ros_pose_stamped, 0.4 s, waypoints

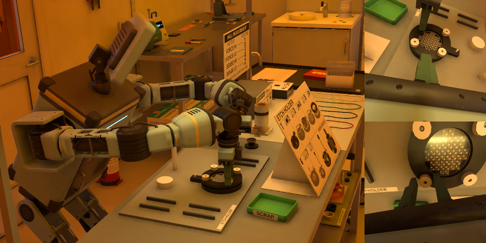R 614 -24 58, 1 0 -100, -20 98 0, 33. L 570 129 107, 14 -81 -57, -99 -17 0, 0. Base. Camera 1175 -1488 832, -42 84 -34, 90 43 -5
right_pose: {position: {x: 0.6143, y: -0.0239, z: 0.0578}, orientation: {x: -0.100, y: 0.995, z: 0.000, w: 0.004}}
right_gripper: {position: 0.0328}
left_pose: {position: {x: 0.5699, y: 0.1294, z: 0.1068}, orientation: {x: 0.677, y: -0.571, z: 0.354, w: 0.299}}
left_gripper: {position: 0.0000}
base: {forward: 0.0000, left: 0.0000, turn_left: 0.000}

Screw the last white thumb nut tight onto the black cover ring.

right_pose: {position: {x: 0.6137, y: -0.0235, z: 0.0579}, orientation: {x: -0.303, y: 0.953, z: -0.001, w: 0.002}}
right_gripper: {position: 0.0186}
left_pose: {position: {x: 0.5696, y: 0.1296, z: 0.1075}, orientation: {x: 0.678, y: -0.572, z: 0.354, w: 0.299}}
base: {forward: -0.0002, left: -0.0001, turn_left: 0.000}
